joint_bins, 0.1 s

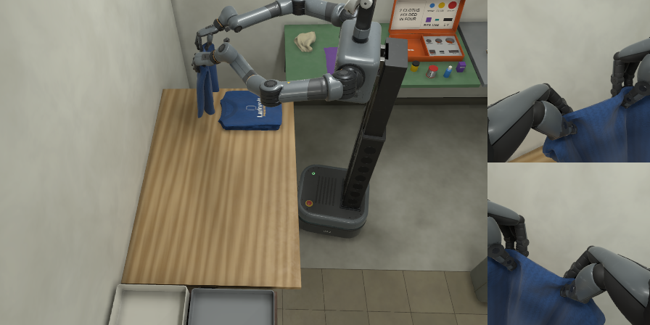R joints 71 47 -66 71 72 -33 37, 800 -112 412, 19 37 -91, 94 19 27, 2, tips 16 34 125, 24 52 125, 6 54 125, -13 47 121. L joints 82 38 -84 78 37 -49 98, 777 6 411, 31 -27 -91, -95 -19 -26, 3, tips 16 -34 125, 24 -54 126, 6 -54 125, -13 -49 122. Torso joints 837. Base. Camera 167 1461 1758, 16 -56 -81, -97 -22 -5

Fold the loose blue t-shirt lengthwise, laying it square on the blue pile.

129 123 129 119 131 131 122 0 128 128 128 128 128 128 128 128 128 128 128 128 128 125 128 120 126 132 126 0 128 128 128 128 128 128 128 128 128 128 128 128 128 128 128 128
